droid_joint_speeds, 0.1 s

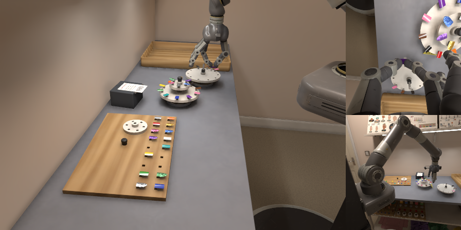R joints -10 42 -23 93 4 58 -79, 644 -70 170, -1 -1 -100, 73 68 -2, 3, tips 0 -15 176, 30 100 173, 0 11 179, -30 100 173. Torso joints 777. Base. Camera -113 880 580, 63 -59 -50, -67 -74 2

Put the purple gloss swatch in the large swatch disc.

[0.38, 0.47, -0.13, -0.75, 0.02, 0.44, -0.49, 1.00, 0.000, 0.000, 0.000, 0.000, 0.000, 0.000, 0.000, 0.000, 0.000, 0.000, 0.000, 0.000, -0.013, 0.000, 0.000, 0.00]
